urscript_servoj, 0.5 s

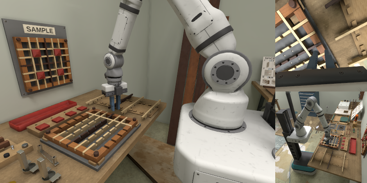R joints 11 31 126 0 23 21, 473 -83 70, 0 0 -100, -54 -84 0, 19. Torso joints 530. Base. Camera 163 481 361, 31 -90 -31, -94 -33 1
servoj([0.1998, 0.5409, 2.1915, 0.0085, 0.4047, 0.3630])
rq_move(212)
set_torso([0.530])
set_base([0.000, 0.000, 0.0000])

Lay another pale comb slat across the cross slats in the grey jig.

servoj([0.2949, 0.5484, 2.1758, 0.0113, 0.4122, 0.6410])
set_base([0.000, 0.000, 0.0005])
